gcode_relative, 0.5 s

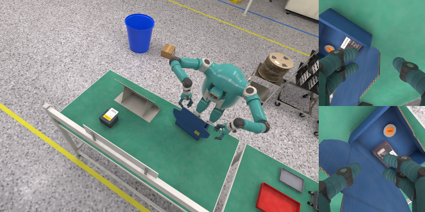R 497 -111 237, 6 22 -97, -78 62 9, 30, tips 0 -24 145, 12 23 147, -12 23 147. L 528 213 219, 10 -32 -94, 86 51 -9, 48, tips 0 38 145, 12 -27 147, -12 -27 147. Base. Camera 1404 208 1464, -50 -31 -81, -64 76 10

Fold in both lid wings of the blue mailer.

T1 G91 G1 X65.7 Y-49.2 Z11.4 A3.3 B-4.6 C30.0 S30.0
T2 G91 G1 X36.3 Y-37.8 Z28.7 A1.8 B-0.4 C-23.8 S30.4
T2 M100 (thumb) 0.0 -8.8 0.1
T2 M100 (index) 0.0 3.7 0.0
T2 M100 (middle) 0.0 0.3 0.0
